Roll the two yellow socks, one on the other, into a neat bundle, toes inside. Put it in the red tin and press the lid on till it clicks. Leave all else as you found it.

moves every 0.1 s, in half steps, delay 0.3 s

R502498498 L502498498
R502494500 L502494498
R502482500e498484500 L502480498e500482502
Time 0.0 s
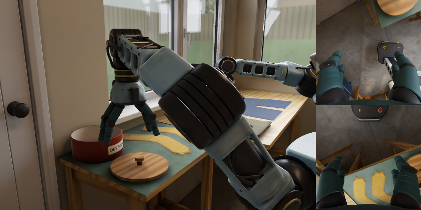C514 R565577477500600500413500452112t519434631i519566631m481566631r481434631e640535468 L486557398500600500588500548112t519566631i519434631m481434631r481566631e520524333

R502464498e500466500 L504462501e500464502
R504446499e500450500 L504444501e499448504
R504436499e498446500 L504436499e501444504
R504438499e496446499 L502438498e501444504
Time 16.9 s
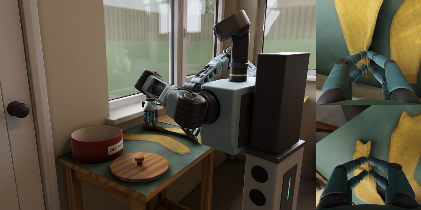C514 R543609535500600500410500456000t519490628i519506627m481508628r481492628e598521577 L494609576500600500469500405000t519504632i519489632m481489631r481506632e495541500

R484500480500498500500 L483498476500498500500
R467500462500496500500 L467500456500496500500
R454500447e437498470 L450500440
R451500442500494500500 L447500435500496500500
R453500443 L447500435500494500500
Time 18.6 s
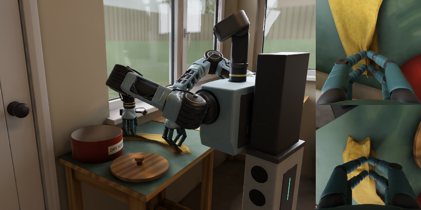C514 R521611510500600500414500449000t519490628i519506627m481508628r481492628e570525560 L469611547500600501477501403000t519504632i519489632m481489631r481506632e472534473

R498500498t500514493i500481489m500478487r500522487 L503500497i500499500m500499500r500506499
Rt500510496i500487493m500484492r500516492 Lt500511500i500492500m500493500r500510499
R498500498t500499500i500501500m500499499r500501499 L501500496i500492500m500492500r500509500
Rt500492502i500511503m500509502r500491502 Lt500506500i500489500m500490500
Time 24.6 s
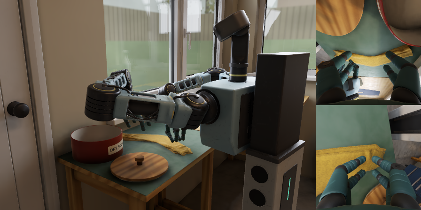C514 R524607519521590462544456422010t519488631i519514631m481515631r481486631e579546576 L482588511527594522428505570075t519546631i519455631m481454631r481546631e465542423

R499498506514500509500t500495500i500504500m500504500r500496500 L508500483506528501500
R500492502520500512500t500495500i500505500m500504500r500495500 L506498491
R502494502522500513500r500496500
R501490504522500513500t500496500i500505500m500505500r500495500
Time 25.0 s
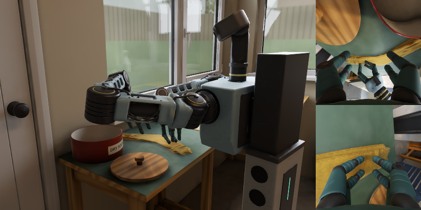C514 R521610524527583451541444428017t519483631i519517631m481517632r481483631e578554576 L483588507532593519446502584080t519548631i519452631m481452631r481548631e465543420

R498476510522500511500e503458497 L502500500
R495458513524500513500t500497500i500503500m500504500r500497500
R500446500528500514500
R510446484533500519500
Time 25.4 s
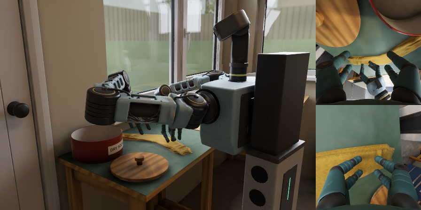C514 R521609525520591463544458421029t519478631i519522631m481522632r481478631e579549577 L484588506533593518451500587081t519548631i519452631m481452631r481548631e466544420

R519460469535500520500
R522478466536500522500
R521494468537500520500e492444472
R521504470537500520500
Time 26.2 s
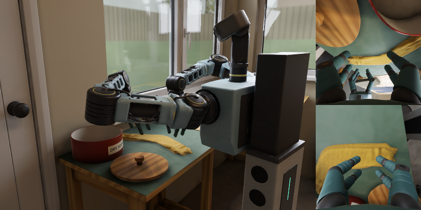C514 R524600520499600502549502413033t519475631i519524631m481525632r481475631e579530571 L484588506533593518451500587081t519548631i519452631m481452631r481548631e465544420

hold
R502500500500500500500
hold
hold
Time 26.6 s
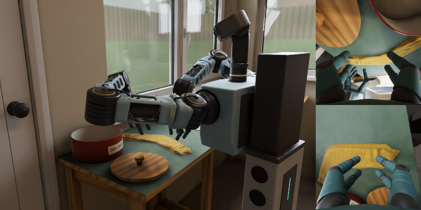C514 R525601517491598515548517414033t519475631i519524631m481525632r481475631e576524566 L484588506533593518451500587081t519548631i519452631m481452631r481548631e465544420

R512510480497500497500t500497500i500503500m500502500r500497500
R523524462493500494500t500495500i500505500m500504500r500495500
R532534448491500494500e477514485
R535538444489500494500t500496500i500505500m500505500r500495500e475516484
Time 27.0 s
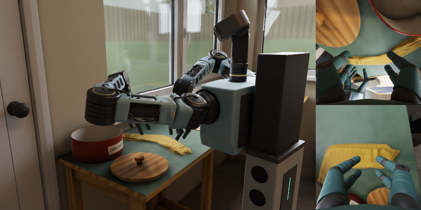C514 R525602517491598515548517414033t519475631i519525631m481525632r481475631e576524565 L484588506533593518451500587081t519548631i519452631m481452631r481548631e465544420

R535538444489500494500e476518487
R531538450489500494500e476520487
R522538464491500494500
R512536480495500497500t500502499i500498499m500497499r500502499
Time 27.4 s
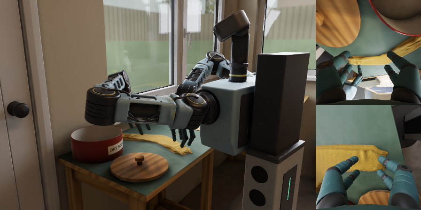C514 R530607508495599510548511413044t519470631i519530631m481530632r481470631e573527563 L484588506533593518451500587081t519548631i519452631m481452631r481548631e466544420

R506528493500500500500t500505499i500492499m500492499r500508499
R502516500505500503500t500501500i500499500m500499500r500501500
Rt500504499i500494499m500494499r500506499
R501508504503500503500t500511498i500484496m500483496r500516496
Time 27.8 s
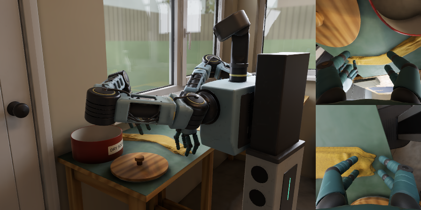C514 R533613502498600506549506413045t519469631i519531631m481531632r481469631e569530561 L484588506533593518451500587081t519548631i519452631m481452631r481548631e466544420

Rt500520494i500471489m500470489r500530489
R501506504t500525490i500464482m500462482r500537482
Rt500521491i500472484m500470484r500530484
R502494500495500497500t500516493i500480489r500525486
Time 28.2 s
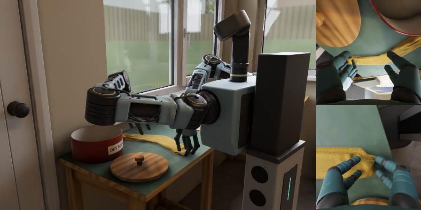C514 R533615502496600507549508413024t519478629i519519629m481521629r481480629e568530560 L484588506533593518451500587081t519548631i519452631m481452631r481548631e465544420

R501484504480500488500
R495472515467500481500t500517493i500479488m500475485r500526485
R487464530460500477500m500474485
R485466532465500482500t500518492i500478487m500473484r500526484
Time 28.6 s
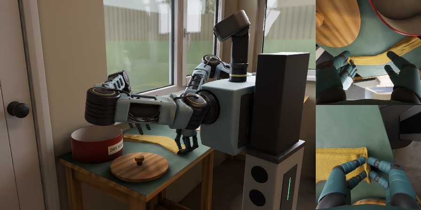C514 R533615502496600507549508413000t519489626i519505624m481509626r481491626e568530561 L484588506533593518451500587081t519548631i519452631m481452631r481548631e465544420

R491478521i500477485m500472483r500527483
R496490507491500496500t500518491i500476485
Rm500472482r500528483
Rm500471482
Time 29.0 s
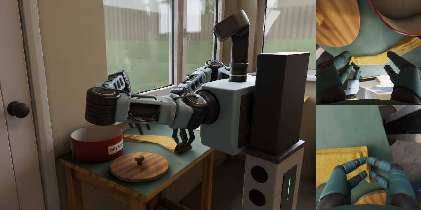C514 R531609506509598485548482414000t519490628i519506626m481509627r481491627e574537570 L484588506533593518451500587081t519548631i519452631m481452631r481548631e465544420

Rt500519490i500475484
Rr500528482
R497494512493500496500m500471481
R485486532480500489500r500529481
R475486550467500481500e521542527
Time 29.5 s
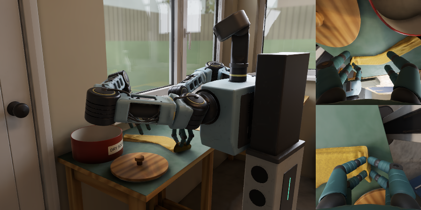C514 R531609507510598483548480414000t519490628i519506626m481509628r481491628e575538572 L484588506533593518451500587081t519548631i519452631m481452631r481548631e466544420

R468492561462500477500e517554524
R469508559460500477500m500470480e505558513
R472522553460500477500
R479526540471500483500t500517492i500477486m500473483r500526484
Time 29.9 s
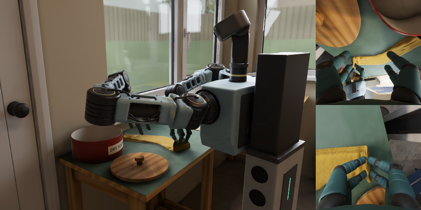C514 R529607509514596476547473416000t519490628i519506626m481509628r481491628e578542574 L484588506533593518451500587081t519548631i519452631m481452631r481548631e466544420

R489516524489500495500t500508498i500490496m500485493r500513494
R495504511507500506500t500495502i500507503m500503501r500495502
R501496504518500512500t500490502i500513504m500510502r500488503
R502492502522500513500t500487502i500517504m500513502r500485503
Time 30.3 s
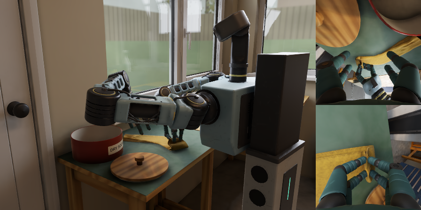C514 R524609520528583452540445427000t519490628i519506627m481510629r481492628e578552576 L484588506533593518451500587081t519548631i519452631m481452631r481548631e466544420

R502492502522500513500t500491501i500512502
R499484506522500511500t500494501i500508501m500508501
R495468511522500513500t500498500m500504500
R496452507526502514500t500498500m500503500r500498500e504444493
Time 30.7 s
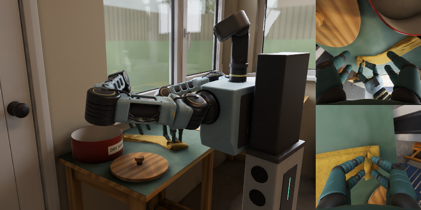C514 R523610521524587458543452424019t519481630i519516630m481517631r481483630e579551576 L484588506533593518451500587081t519548631i519452631m481452631r481548631e466544420

R505444495529504517500e506432489
R515450477535506518500i500501500
R522466464537506520500r500499500
R524484456537504520500
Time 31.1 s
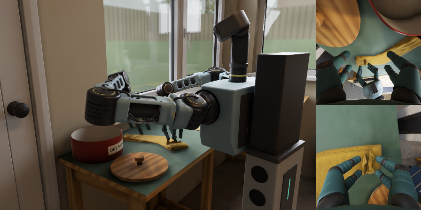C514 R522605523517594470546466418032t519476631i519524631m481524631r481476631e579544576 L484588506533593518451500587081t519548631i519452631m481452631r481548631e466544420

R524500454537502520500
R523510452537500518500
R525514450537500518500
R521512460531498517500e470458442
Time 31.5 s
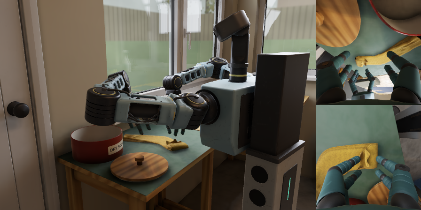C514 R524599519505599491545489411033t519475631i519525631m481525631r481475631e579532572 L484588506533593518451500587081t519548631i519452631m481452631r481548631e466544420

R516508475
hold
hold
hold
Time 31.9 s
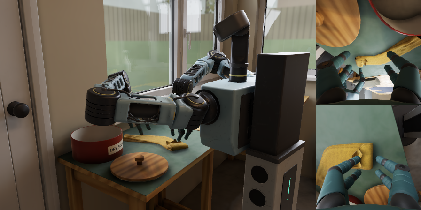C514 R527601511494599513545514412033t519475631i519525631m481525631r481475631e574524563 L484588506533593518451500587081t519548631i519452631m481452631r481548631e465544420

hold
R497530505498500500500t500502500i500496499m500496499r500504499
R494560511497500497500t500506499i500490498m500491498r500510498
R493574513t500502499i500496499m500496499r500504499
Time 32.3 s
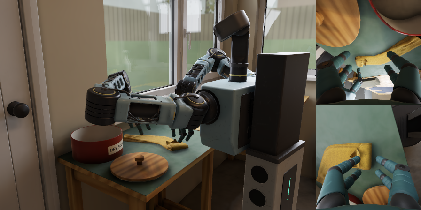C514 R528601510492598516545518413033t519475631i519525631m481525631r481475631e573522561 L484588506533593518451500587081t519548631i519452631m481452631r481548631e465544420

R496562507t500499500i500501500m500501500r500499500
R499536504500500502500t500503499i500496499m500496499r500504499
R501516504503500503500t500510498i500486496m500487496r500513496
R501504506505500503500t500518494i500474489m500474489r500526489e497492493
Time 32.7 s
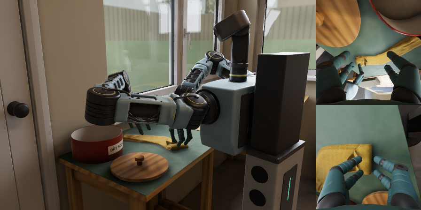C514 R527609511494599514546516412023t519479630i519519630m481519630r481481630e571527562 L484588506533593518451500587081t519548631i519452631m481452631r481548631e466544420

R499502506505500503500t500523489i500467481m500467481r500533481e498490491
R499500506t500520491i500474484m500473484r500527484
R499498506498500500500
R498498510491500496500r500527484
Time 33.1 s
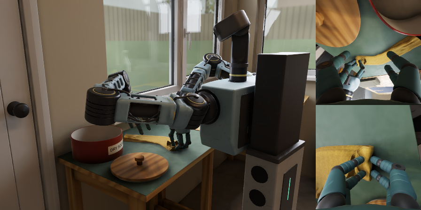C514 R526614512493598516545517413005t519487628i519508627m481509627r481491627e569528561 L484588506533593518451500587081t519548631i519452631m481452631r481548631e465544420

R495498511483500492500t500518491i500475484m500473483r500528483
R495496513476500489500t500518491m500472483
R495496513474502486500m500472482r500528482
R498496510480500489500t500519491m500471482
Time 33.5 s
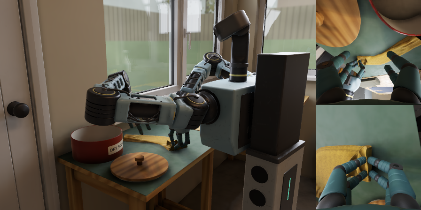C514 R526614513493599515545517412000t518489628i519506626m481509627r481491627e570528562 L484588506533593518451500587081t519548631i519452631m481452631r481548631e465544420

Ri500474483
R502500500496500499500t500519490m500471481
Ri500473482r500529481
hold
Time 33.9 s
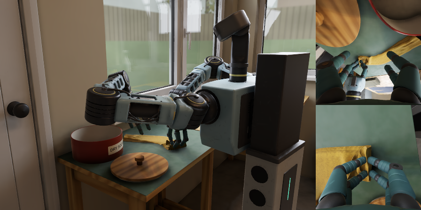C514 R525613515500600502546502411000t518490628i519506627m481509628r481492628e573532567 L484588506533593518451500587081t519548631i519452631m481452631r481548631e465544420

R502496502498500500500
R498476510487500493500
R489454520474500488500
R480444535467500485500m500470481
R473448549465500482500
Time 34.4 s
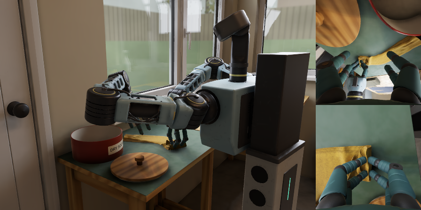C514 R525613515500600500546500411000t518490628i519507627m481509628r481492628e574533568 L484588506533593518451500587081t519548631i519452631m481452631r481548631e466544420

R467464558465500482500e512538521
R464480564465502482500i500472482m500470480e501542513
R461502565465502482500t500519490e491548504
R463518566465502482500e479554495
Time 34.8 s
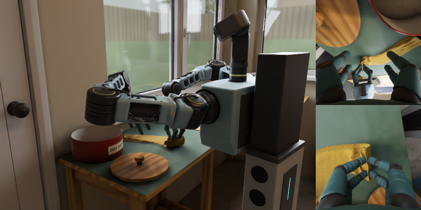C514 R522605520508598483545481413000t518490628i519507627m481509629r481492628e578537573 L484588506533593518451500587081t519548631i519452631m481452631r481548631e465544420

R469538559465500482500i500472481
R473550547467500483500
R483538529483500492500t501513494i500480488m500478487r500521488
R493518515502500502500t501500500i500498499m500495498r500503499
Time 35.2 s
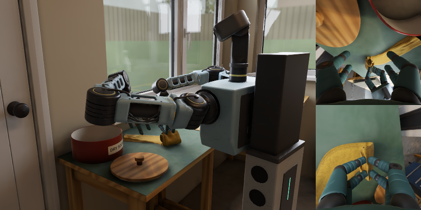C514 R515604531519591463541458419000t518490628i519507628m481509629r481492628e577545575 L484588506533593518451500587081t519548631i519452631m481452631r481548631e466544420

R499500504516500510500t500491503i500511503m500509502r500490503
R502494500522500511500t500489503i500515503m500512502r500486503
R502494502522500511500t500488502i500517503m500514502r500484503
R501492504522500511500t500494501i500510501m500509501r500491501
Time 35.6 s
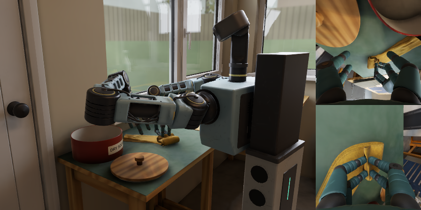C514 R511610537525584451538445425001t518490628i519507628m481510629r481492628e574553573 L484588506533593518451500587081t519548631i519452631m481452631r481548631e466544420

R499478514520500511500t500496500m500505500r500495500
R500466520518502512500t500496500i500504500m500505500r500496500
R511462525514502513500e526462514
R525468524511502515500t500495500i500505500m500505500r500495500 L506500501t500499500i500502500m500502500r500498500
